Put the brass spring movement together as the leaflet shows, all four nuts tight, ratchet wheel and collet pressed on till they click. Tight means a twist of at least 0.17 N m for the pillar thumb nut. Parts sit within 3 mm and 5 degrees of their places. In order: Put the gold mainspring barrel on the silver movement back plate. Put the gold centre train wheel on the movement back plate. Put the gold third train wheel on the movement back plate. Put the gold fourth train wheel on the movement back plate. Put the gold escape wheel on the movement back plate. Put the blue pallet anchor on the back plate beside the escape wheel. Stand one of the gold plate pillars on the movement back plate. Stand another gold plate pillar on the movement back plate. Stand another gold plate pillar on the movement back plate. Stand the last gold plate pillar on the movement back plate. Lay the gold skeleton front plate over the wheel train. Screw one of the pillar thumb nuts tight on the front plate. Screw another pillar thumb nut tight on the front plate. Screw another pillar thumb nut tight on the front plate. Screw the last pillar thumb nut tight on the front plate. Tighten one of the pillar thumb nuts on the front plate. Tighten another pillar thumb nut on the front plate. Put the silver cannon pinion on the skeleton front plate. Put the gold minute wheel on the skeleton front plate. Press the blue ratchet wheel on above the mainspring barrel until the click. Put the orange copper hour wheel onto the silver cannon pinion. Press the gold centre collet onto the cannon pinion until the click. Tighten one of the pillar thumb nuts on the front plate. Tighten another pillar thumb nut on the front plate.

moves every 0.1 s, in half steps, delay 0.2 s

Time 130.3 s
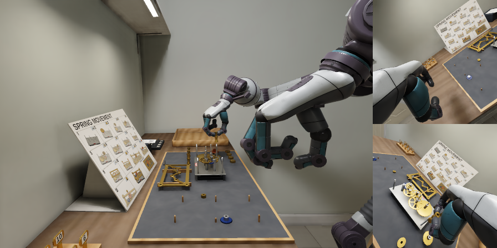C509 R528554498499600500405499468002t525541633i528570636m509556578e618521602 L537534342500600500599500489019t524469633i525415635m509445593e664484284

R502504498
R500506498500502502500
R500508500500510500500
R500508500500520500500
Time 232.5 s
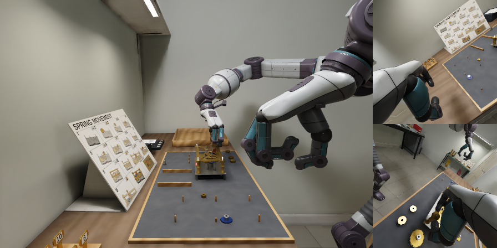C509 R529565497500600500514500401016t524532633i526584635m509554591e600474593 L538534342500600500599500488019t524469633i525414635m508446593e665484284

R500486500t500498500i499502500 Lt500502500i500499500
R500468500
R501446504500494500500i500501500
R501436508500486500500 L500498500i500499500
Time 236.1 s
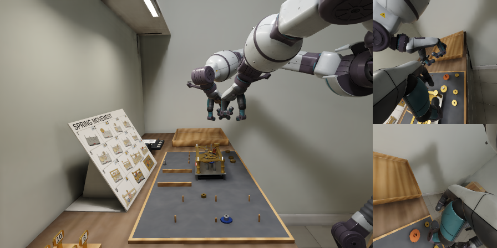C509 R537541535500600499573500568018t524531633i526585635m509554593e597455585 L547540493500600499556499417021t524471633i525413635m508446593e572457360

R505492520502464502500e521492519 L502608498e485572506
R505492522500464500500e525490523 L499608496e487574506
R505492523500462500500 L500604498e489574508
R505492523500462500500 L502594500500500500500
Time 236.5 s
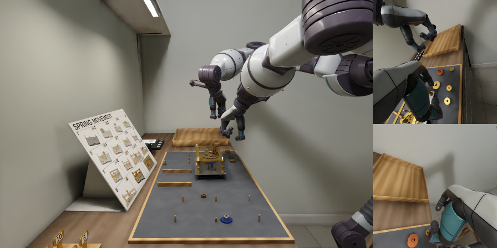C509 R537540540500600500551500586018t524531633i526585635m509554593e601453589 L547563494500600500556500417021t524471633i525413635m508446593e568472363

R505494523500462502500 L502570500
R505494523500462502500 L500544498
R505492522500462500500 L500518498
R505492522500464500500
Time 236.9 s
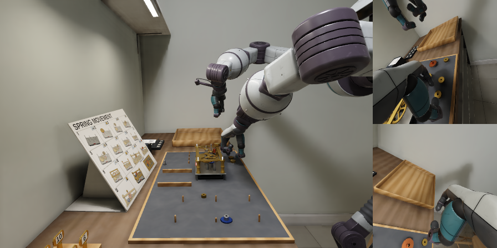C509 R538539544500600500528500596018t524531633i526585635m509554593e606452593 L547578494500600500556500417021t524471633i525413635m508446593e567482364

R505492522500464502500 L500500500
R505492523500462502500
R505492523500462500500
R503492524500462500500
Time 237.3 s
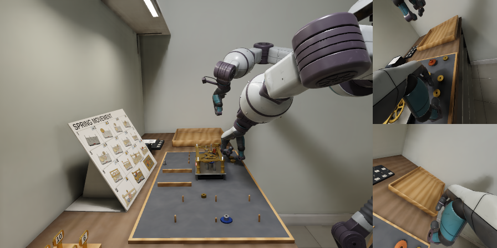C509 R539537550500600500496500600018t524531633i526585635m509554593e616453602 L547580494500600500556500417021t524471633i525413635m508446593e567484364

R505494522500462502500
R505494522498462502500
R505492523498464500500e556538543
R505492523500464500500e556546543
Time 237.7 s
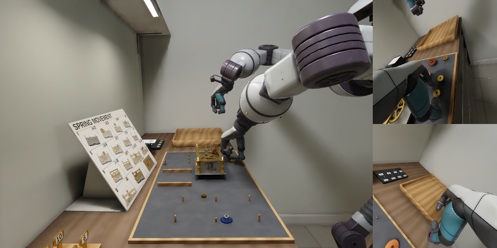C509 R540535555500600500468500595018t524531633i526585635m509554593e627455609 L547580494500600500556500417021t524471633i525413635m508446593e567484364

R506496525500462502500
R503494524498462502500
R505492522498464500500
R505492522498462500500
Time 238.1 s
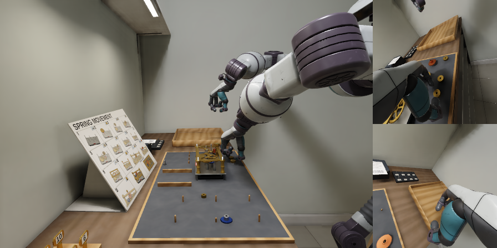C509 R541533560500600500443500582018t524531633i526585635m509554593e639463617 L547579494500600500556500417021t524471633i525413635m508446593e567484364

R503492524498462502500e565546529
R503494524498462502500e560552526
R506494525500464502500
R505492523498464502500
